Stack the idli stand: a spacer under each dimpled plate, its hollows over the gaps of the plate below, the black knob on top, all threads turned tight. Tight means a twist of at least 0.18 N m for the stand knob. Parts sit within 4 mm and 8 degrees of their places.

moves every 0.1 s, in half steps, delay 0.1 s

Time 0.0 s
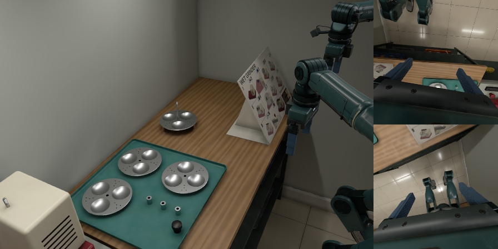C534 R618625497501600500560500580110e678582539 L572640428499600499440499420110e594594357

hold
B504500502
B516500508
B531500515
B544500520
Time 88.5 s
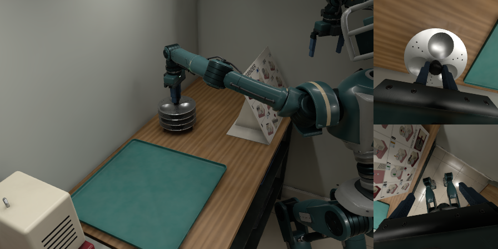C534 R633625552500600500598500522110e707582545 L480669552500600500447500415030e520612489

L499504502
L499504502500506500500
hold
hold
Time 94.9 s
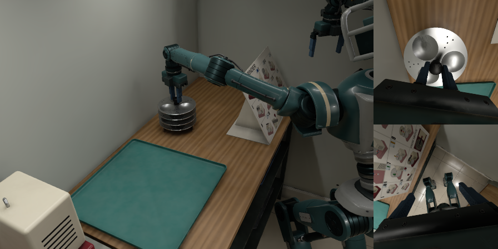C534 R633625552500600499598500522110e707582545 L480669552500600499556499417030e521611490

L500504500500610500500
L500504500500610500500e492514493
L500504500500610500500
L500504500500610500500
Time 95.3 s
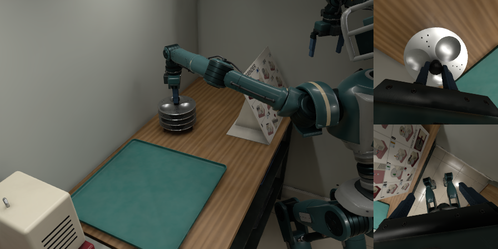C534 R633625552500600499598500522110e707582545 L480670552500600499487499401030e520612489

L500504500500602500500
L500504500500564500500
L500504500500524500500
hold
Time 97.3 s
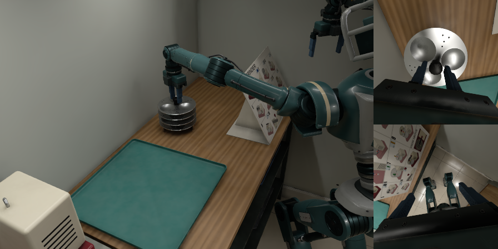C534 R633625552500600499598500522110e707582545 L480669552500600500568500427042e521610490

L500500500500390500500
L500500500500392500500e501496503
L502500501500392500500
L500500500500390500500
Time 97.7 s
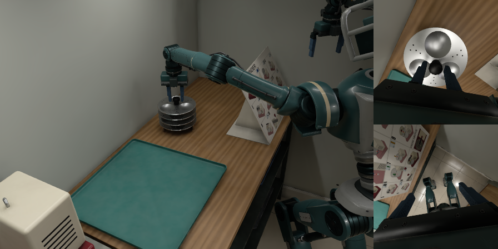C534 R633625552500600499598500522110e707582545 L480669552500600500600500501042e522609490

L500500500500390500500
L500500500500390500500
L500500500500392500500
L499500502500392500500
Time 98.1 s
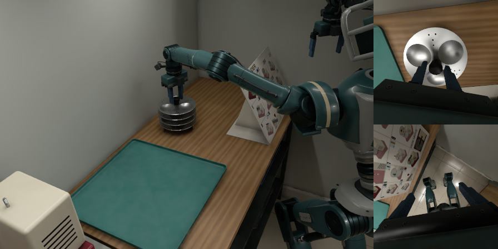C534 R633625552500600499598500522110e707582546 L480670552500600500566500575042e523606491

L500500500500390500500
L500500500500390500500e505494504
L500500500500390500500
L500500500500390500500
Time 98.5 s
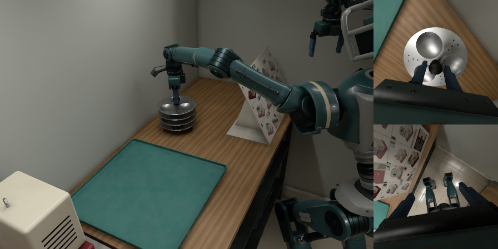C534 R633625552500600499598500522110e707582546 L480669553500600501490499599042e524604493

L500500500500392500500
L500500500500392500500
L498500499500390500500
L500498500500398500500
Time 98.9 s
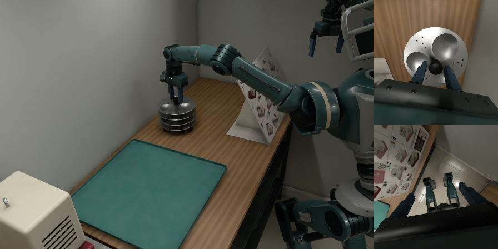C534 R633625552500600499598500522110e707582545 L480670552499600500420499560042e527602495

L500500500500438500500
L500500500500478500500
hold
L500500500500500500460
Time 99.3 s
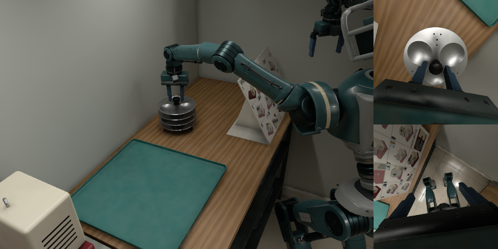C534 R633625552500600499598500522110e707582545 L480669552499600500401499514042e528601497

L500500500500502500460
L500500500500502500460
L500500500500500500466
hold
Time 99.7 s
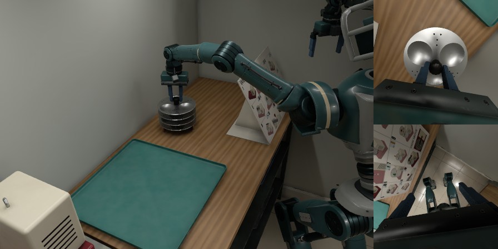C534 R633625552500600499598500522110e707582545 L480669552499600500401499515031e528601497

hold
L500500500500508500500
L500502500500546500500
L500504500500588500500
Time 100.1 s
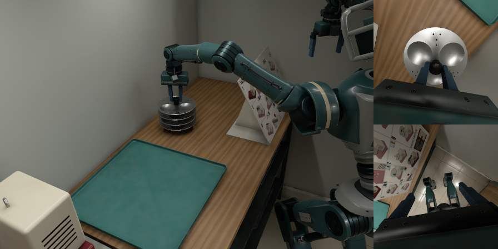C534 R633625552500600499598500522110e707582545 L480669552499600500402499521030e528601496

L500504500500606500500
L500504500498608499500
L500504500498610499500
L500504500500610500500
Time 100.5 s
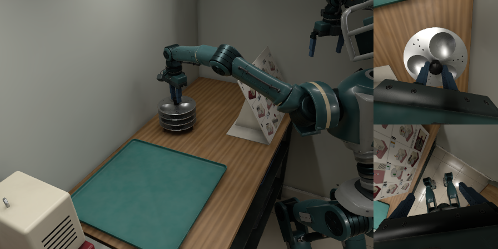C534 R633625552500600499598500522110e707582545 L480669552499600500455499590030e526603494

L500504500500610500500
L500504500498610499500
L500504500498610499500e488518492
L500504500498610499500
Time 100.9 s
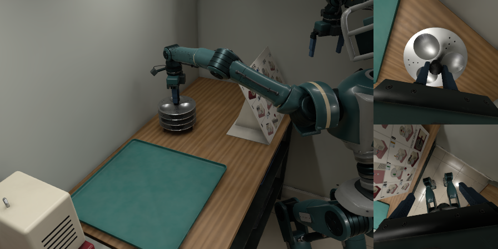C534 R633625552500600499598500522110e707582545 L480670552500600501526499596030e524605492

L500504500498610499500
L500504500500608500500
L500504500500608500500
L502504501500610500500
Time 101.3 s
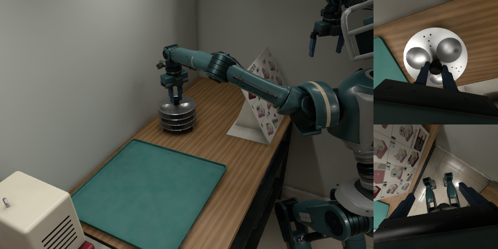C534 R633625552500600499598500522110e707582546 L480670552500600500589499546030e522608491

L502504501500610500500
L502504501500610500500
L500504500500610500500
L500504500500610500500
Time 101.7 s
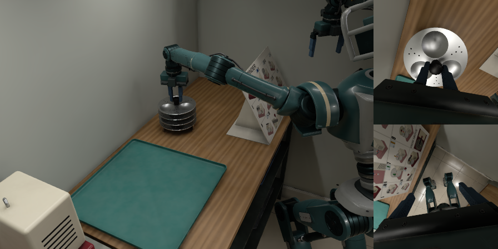C534 R633625552500600499598500522110e707582546 L480670552501600500590499455030e521610490

L500504500500610500500
L500504500500610500500
L500504500500610500500e494514492
L501504498500610500500
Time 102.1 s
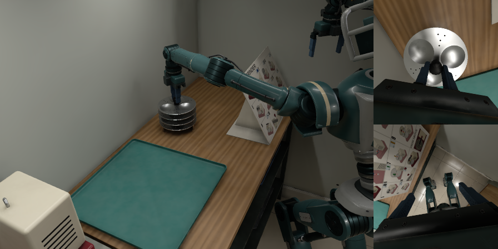C534 R633625552500600499598500522110e707582545 L480670553500600499537499407030e521611490

L501504498500610500500
L500504500500608500500
L500504500500608500500
L501504498500602500500
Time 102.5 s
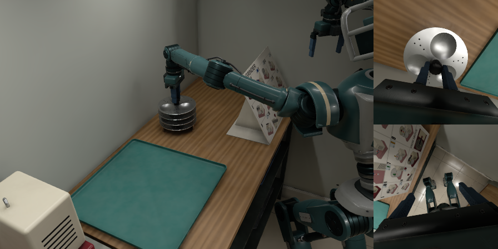C534 R633625552500600499598500522110e707582545 L480670553499600499457499410030e520613489

L501504498500564500500
L501504498500522500500
hold
hold
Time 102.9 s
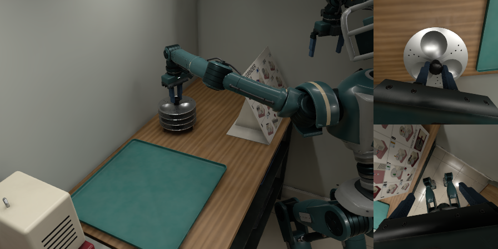C534 R633625552500600499598500522110e707582545 L480670553499600500426499433030e519613488

L501504498498500499512
hold
hold
L500500500
L500498500500474500500
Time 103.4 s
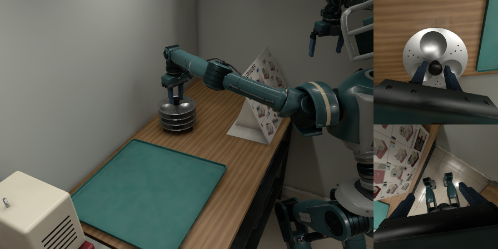C534 R633625552500600499598500522110e707582545 L480670552499600499425499433042e519613488

L500498500500430500500
L500496500502402501500e500496500
L499498502502392501500
L500500500500390500500
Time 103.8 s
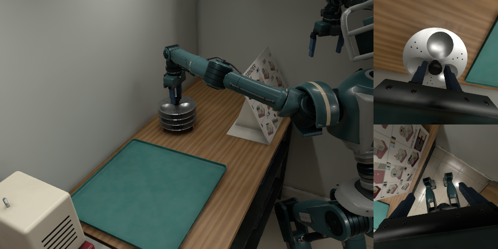C534 R633625552500600499598500522110e707582545 L480670552499600499471499404042e520612489

L500500500500390500500
L500500500500390500500
L500500500500392500500e502498501
L500500500500392500500
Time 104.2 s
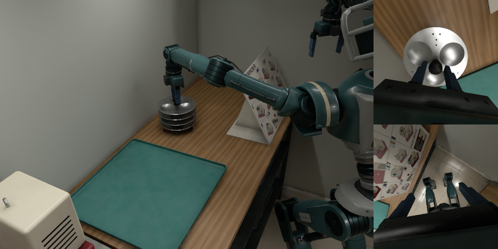C534 R633625552500600499598500522110e707582545 L480670552500600499543499410042e521611490

L500500500500390500500
L502498501500390500500
L500500500500390500500
L500502500500392500500
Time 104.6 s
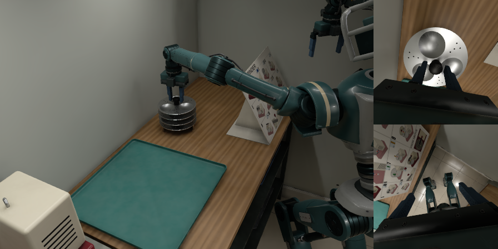C534 R633625552500600499598500522110e707582545 L480670552500600499596499470042e521610490

L500500500500392500500
L500500500499390502500e502494501
L500500500499390502500
L500500500500390500500
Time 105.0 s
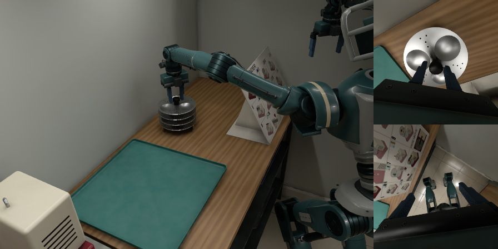C534 R633625552500600499598500522110e707582545 L480670552500600500586500551042e522608491

L500500500500390500500
L500500500500392500500
L499500502500392500500
L500500500500390500500
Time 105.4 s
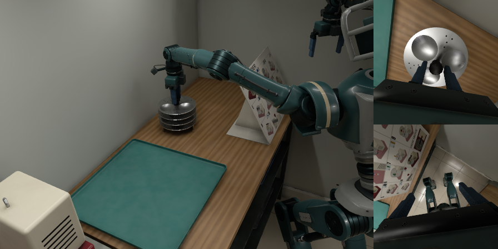C534 R633625552500600499598500522110e707582545 L480670552500600500521500598042e524606492

L500500500500390500500
L500500500500392500500
L500500500500392500500
L500500500500390500500e508492507
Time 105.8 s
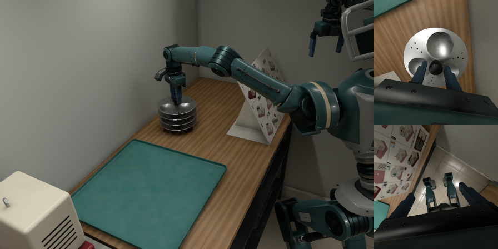C534 R633625552500600499598500522110e707582545 L480670552500600500442500581042e526603494

L500500500500390500500
L500500500500416500500
L500498500500460500500
hold
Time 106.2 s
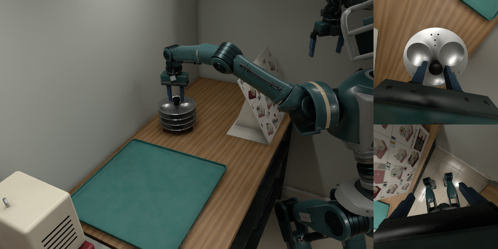C534 R633625552500600499598500522110e707582545 L480670552499600500402499519042e528601496

hold
L500502500498500499460
L500502500498500499460
L500500500500500500460
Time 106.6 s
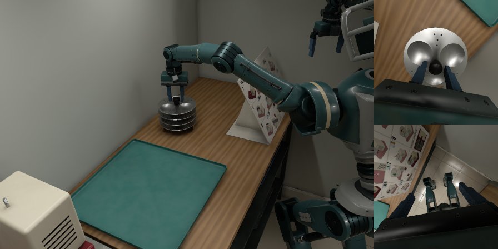C534 R633625552500600499598500522110e707582545 L480670552500600500401500514041e528601496

hold
hold
hold
L500500500500526500500
L500502500500570500500
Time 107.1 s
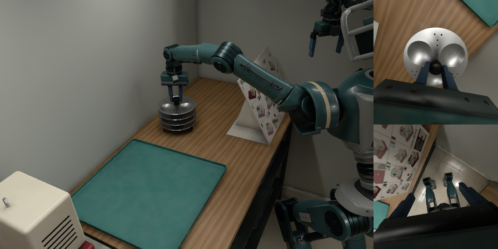C534 R633625552500600499598500522110e707582545 L480670553500600500401500514030e528601496

L500504500500598500500
L500504500500608500500
L500504500500610500500
L500504500500610500500
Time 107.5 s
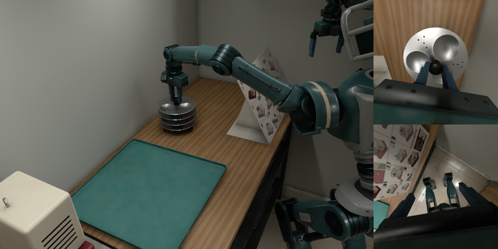C534 R633625552500600499598500522110e707582545 L480670553500600500430500572030e526603495

L500504500500610500500
L500504500500610500500
L500504500501610498500
L500504500501608498500
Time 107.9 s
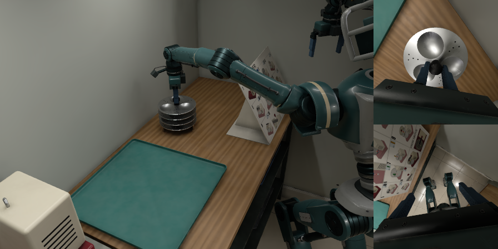C534 R633625552500600499598500522110e707582545 L480670553500600500506500600030e524605493

L500504500500608500500
L500504500500610500500e489516490
L500504500500610500500
L501504498500610500500
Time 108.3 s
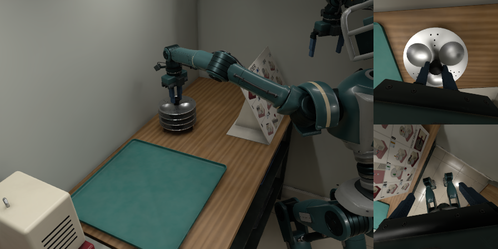C534 R633625552500600499598500522110e707582545 L480670553500600500584500555030e522608491

L501504498500610500500
L500504500500610500500
L500504500500610500500
L501504498500610500500
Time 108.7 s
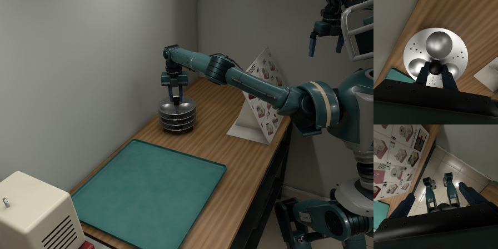C534 R633625552500600499598500522110e707582546 L480670553500600500599500485030e521609490

L501504498500610500500
L500504500498608499500
L500504500498608499500
L501504498500610500500
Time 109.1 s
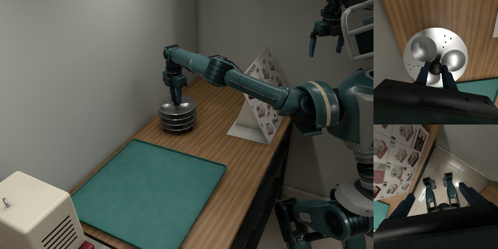C534 R633625552500600499598500522110e707582546 L480670553500600500556500417030e520611490

L501504498500610500500e492514493
L500504500498610499500
L500504500498610499500
L498504499500610500500
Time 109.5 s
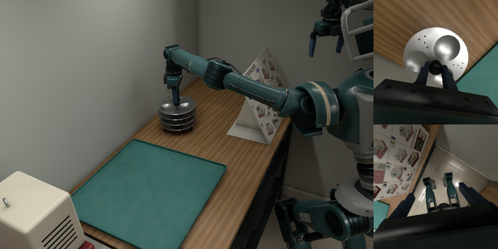C534 R633625552500600499598500522110e707582545 L480670553499600500476500403030e519613489

L499504497500584500500
L499504497498540499500
hold
hold
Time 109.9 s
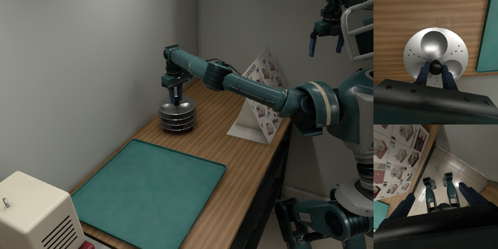C534 R633625552500600499598500522110e707582545 L480670553500600500426500433030e519614488

L500504500500500500512
hold
hold
L500498500
